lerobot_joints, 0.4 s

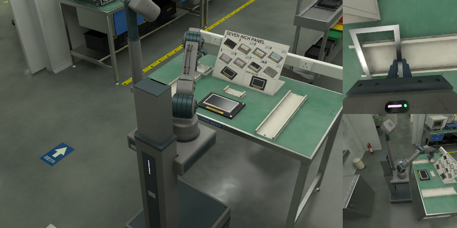R joints -28 57 7 62 -7 63 123, 628 341 35, 0 -1 -100, -100 -3 0, 12. Torso joints 462. Base. Camera -1066 -863 1218, 62 51 -60, 62 -78 -3
{"j1.pos": -27.6, "j2.pos": 56.8, "j3.pos": 7.2, "j4.pos": 61.5, "j5.pos": -7.4, "j6.pos": 62.6, "j7.pos": 123.1, "grip.pos": 11, "t1.pos": 462.0, "forward.pos": 0.0, "left.pos": 0.0, "turn_left.pos": 0.0}

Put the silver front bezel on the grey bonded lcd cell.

{"j1.pos": -28.8, "j2.pos": 49.3, "j3.pos": 7.1, "j4.pos": 71.7, "j5.pos": -6.9, "j6.pos": 60.0, "j7.pos": 125.0, "grip.pos": 9, "t1.pos": 462.0, "forward.pos": 0.0, "left.pos": 0.0, "turn_left.pos": 0.0}
